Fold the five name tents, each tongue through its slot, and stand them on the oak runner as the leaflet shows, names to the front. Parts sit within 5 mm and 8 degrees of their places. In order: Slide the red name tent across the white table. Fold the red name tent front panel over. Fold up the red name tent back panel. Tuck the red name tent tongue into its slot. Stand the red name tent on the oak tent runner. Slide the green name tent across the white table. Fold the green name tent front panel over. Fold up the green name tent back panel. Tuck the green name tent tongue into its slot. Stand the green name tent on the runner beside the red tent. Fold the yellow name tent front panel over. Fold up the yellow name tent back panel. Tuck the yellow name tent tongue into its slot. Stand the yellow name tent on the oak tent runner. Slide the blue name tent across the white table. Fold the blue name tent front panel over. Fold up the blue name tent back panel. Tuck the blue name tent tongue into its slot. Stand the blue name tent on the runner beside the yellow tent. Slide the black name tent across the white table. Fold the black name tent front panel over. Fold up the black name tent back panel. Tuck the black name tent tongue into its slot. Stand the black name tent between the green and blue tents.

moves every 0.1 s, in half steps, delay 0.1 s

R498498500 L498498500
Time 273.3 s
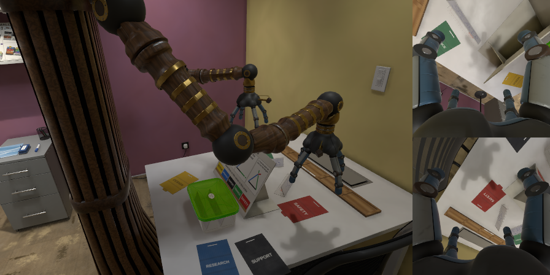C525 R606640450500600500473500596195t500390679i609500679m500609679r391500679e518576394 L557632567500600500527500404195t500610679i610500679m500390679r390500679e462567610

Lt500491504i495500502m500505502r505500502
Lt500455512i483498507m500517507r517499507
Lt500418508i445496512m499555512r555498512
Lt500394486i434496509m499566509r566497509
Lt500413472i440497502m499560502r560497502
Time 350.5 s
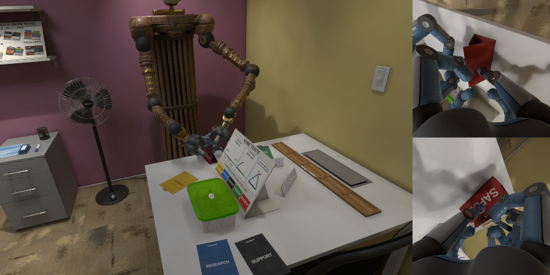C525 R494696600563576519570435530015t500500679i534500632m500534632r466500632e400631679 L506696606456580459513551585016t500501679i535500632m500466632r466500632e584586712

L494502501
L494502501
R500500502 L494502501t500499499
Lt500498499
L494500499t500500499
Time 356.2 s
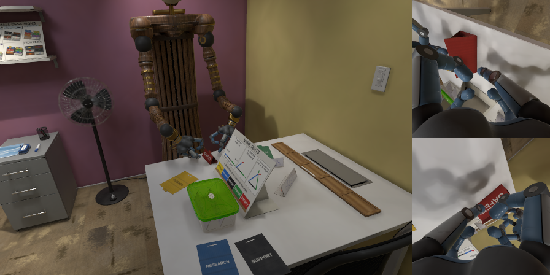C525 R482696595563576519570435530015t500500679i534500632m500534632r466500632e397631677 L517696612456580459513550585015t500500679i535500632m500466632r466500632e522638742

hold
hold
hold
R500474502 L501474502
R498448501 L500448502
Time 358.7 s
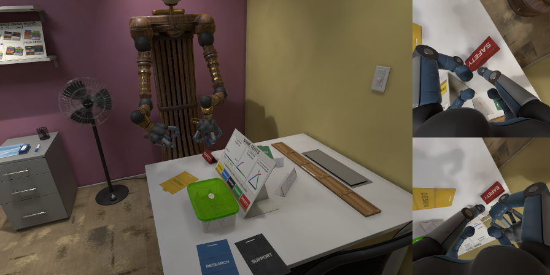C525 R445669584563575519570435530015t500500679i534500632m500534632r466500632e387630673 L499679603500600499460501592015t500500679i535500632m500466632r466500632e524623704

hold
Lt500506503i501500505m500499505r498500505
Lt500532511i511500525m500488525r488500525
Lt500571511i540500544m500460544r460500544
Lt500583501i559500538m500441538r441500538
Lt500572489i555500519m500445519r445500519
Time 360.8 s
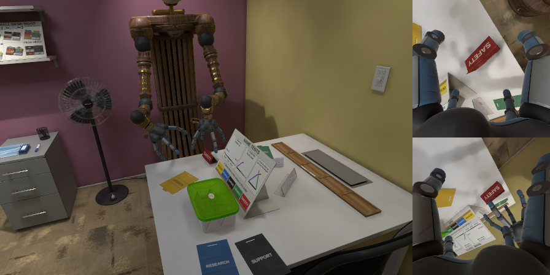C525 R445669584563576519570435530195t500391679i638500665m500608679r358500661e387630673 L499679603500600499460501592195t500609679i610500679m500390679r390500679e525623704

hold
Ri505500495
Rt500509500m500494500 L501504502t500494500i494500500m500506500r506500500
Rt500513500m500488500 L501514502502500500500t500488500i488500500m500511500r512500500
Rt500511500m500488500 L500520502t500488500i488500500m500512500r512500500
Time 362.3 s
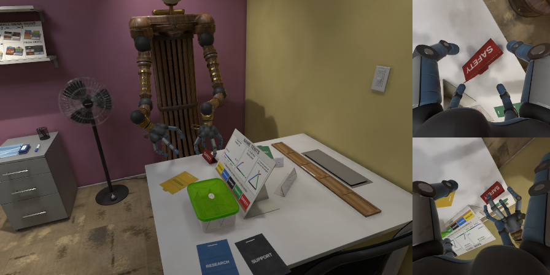C525 R445669584563576519570435530122t500423679i641500662m500565679r354500657e387630673 L499691603500600500459500591137t500582680i573500679m500426679r427500679e523623705

Rt500509500m500488500 L501508502t500498500i507500500m500493500r493500500
Rt500510500m500488500 L500508502i505500500
Rt500512499m500488499 L500510502t500501500
Rt500512499m500488494 L501510502
Rt500512500m500488490 L501508502
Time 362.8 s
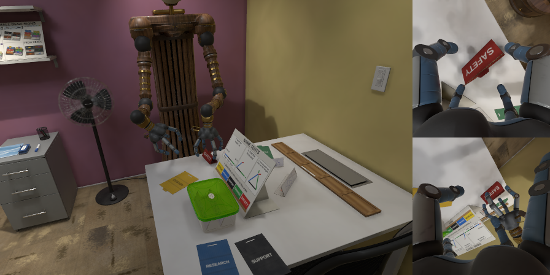C525 R445669584563575519570435530086t500440679i641500662m500546677r354500657e387630673 L499694603500600500459500591142t500581679i580500679m500420679r420500679e522624705

Rt500511500m500489487 L501506504
Rt500511499m500495493
Rt500512493m500496494
Rt500511490m500497497 L500498500
Rt500510489
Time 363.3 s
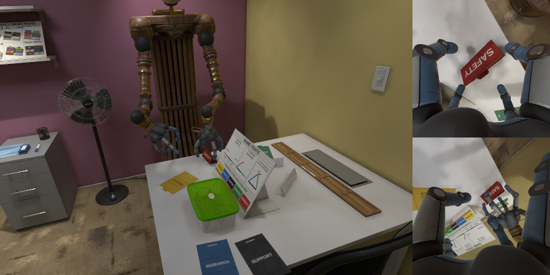C525 R445669584563575519570435530054t500460672i641500662m500534663r354500657e387630673 L499695603500600500459500591142t500581679i580500679m500419679r420500679e522624705

Rt500505493
Rt500503496
R501498504t500501497 L501496502
Rt500502499
Rt500500502i504500496m500496498r502500502
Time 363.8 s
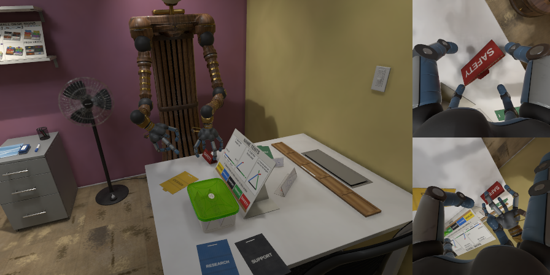C525 R446669584563575519570435530047t500466663i641500662m500533663r354500657e387630674 L499694603500600500459500591142t500581679i580500679m500419679r420500679e522624705

Rt500499502i505500495m501500500r501500500
Rt500501498i503500497
Ri503500498m500502501r499500499 Lt500496500i498500500m500502500r502500500
Rt500501498r495500496 Lt500494500i495500500m500504500r504500500
Ri505500496r495500496 Lm500504500r504500500
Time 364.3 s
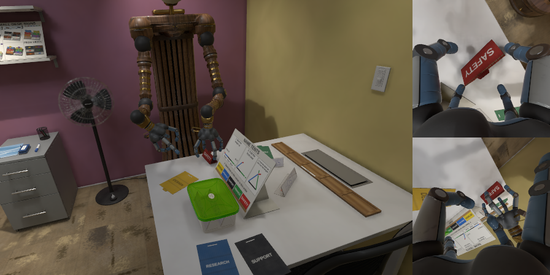C525 R446669584563575519570435530046t500467663i641500662m500533663r356500660e387630674 L499694603500600500459500591137t500577679i578500679m500421679r422500679e522624705

Ri505500496 Li495500500m500505500r505500500
Li495500500m500505500r505500500
Lt500496500m500505500r504500500
Lt500498500m500502500
Lt500496500i495500500m500505500r505500500
hold
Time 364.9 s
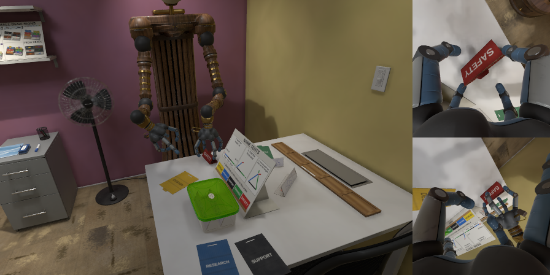C525 R446669584563575519570435530046t500467663i646500658m500533663r355500659e387630674 L499694603500600500459500591128t500574679i572500679m500426679r428500679e522624705

Lt500496499i495500499m500506499r505500499
Lt500495499i496500499m500507499r504500499
hold
Lt500496500i500500501m500505500r500501500
Lt500497500i502500501m500504500r498500501
Lm500503500
Lt500498500i502500500m500503500r498500500
Lm500502500r498500500
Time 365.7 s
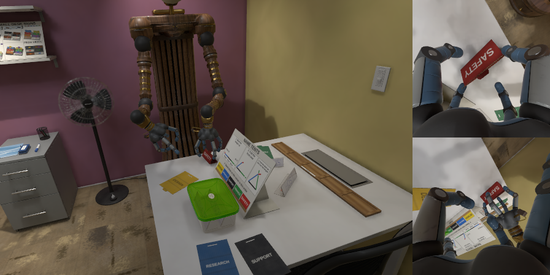C525 R446669584563575519570435530046t500467663i646500658m500533663r355500659e387630674 L499694603500600500459500591126t500573679i568500679m500427679r432500679e522624705

Li502500500e510494492
Le521488489
Lm500503500e530482485
L501498502t500497500i499500500m500505500r501500500e537478484
Li498500500r502500500e539478483
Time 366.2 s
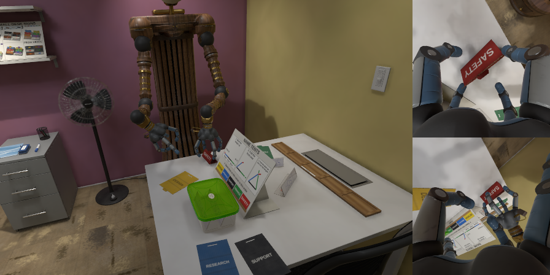C525 R446669584563575519570435530046t500467663i646500658m500533663r355500659e387630674 L499694603501600500459500591126t500573679i569500679m500427679r431500679e528621703

Lt500496500e538476480
Lt500497500e538474480
Li501500500m500504500r499500500e538470478
Lt500498500m500503500e536468478
Le535466476
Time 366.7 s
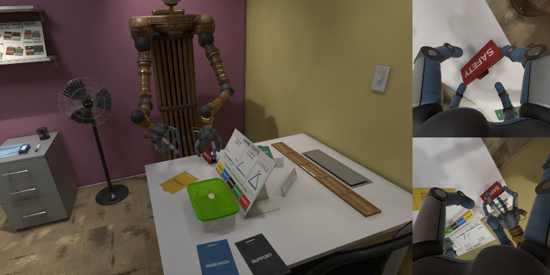C525 R446669584563575519570435530046t500467663i646500658m500533663r355500659e387630674 L499694603501600500459500591126t500573679i568500679m500427679r432500679e539614699

Li501500500r499500500e533464475
Li501500500m500502500r499500500e533462473
Le531460473
Lm500503500e528458472
Li499500500m500505500r501500500e526456471
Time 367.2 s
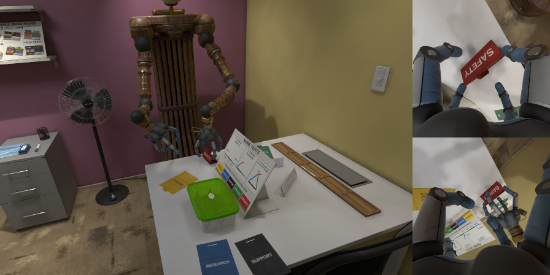C525 R446669584563576519570435530046t500467663i646500658m500533663r355500659e387630674 L499695603501600500459500591127t500573679i569500679m500427679r431500679e549604693

Lt500497500e524454469
Le519458472
hold
Lm500504500
Lt500498500i501500500m500503500r499500500
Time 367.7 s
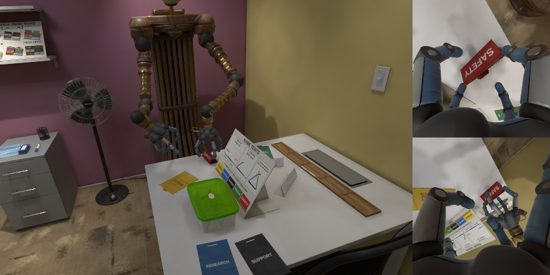C525 R446669584563576519570435530046t500467663i646500658m500533663r355500659e387630674 L499694603500600500459500591126t500573679i568500679m500427679r432500679e553597688

hold
hold
R500460502 L501472502
R500426502 L501442502t500497500i499500500m500504500r501500500e516478492
R500444502 L500420502500496500500m500505500e521468489
L500410502502492500500i498500500e521468489
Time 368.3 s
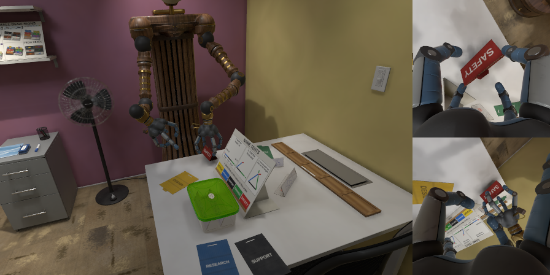C525 R445659584563576518570435530046t500467663i646500658m500533663r355500659e387629672 L499684603500600500458500591126t500573679i568500679m500427679r431500679e557593688

R501498502 L500398500502490500500i499500500e521466489
L500388500502488500500m500504500e520464486
L500384500502486500500t500498500i501500500m500503500r499500500e516460483
L501384502502484500500e514458483
L500384502502484500500i502500500m500502500e511458480
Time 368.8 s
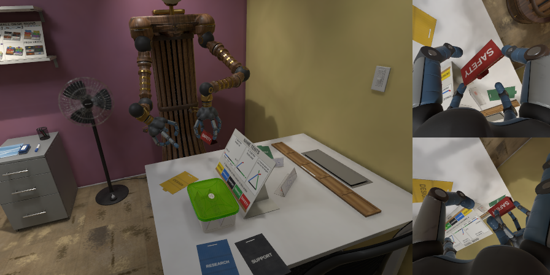C525 R446659584563575519570435530046t500467663i646500658m500533663r355500659e387629672 L499653603500600500447500585126t500573679i568500679m500427679r431500679e564583685

L500384502500484500500e510456478
L501386506502486500500i500500499m500504500e509456480
L505388514502484500500t500497500i498500500m500506500r502500500e513452482
L514398536502482499500t500496500i497500500r503500500e538432497
L522410561502484499500e561412513
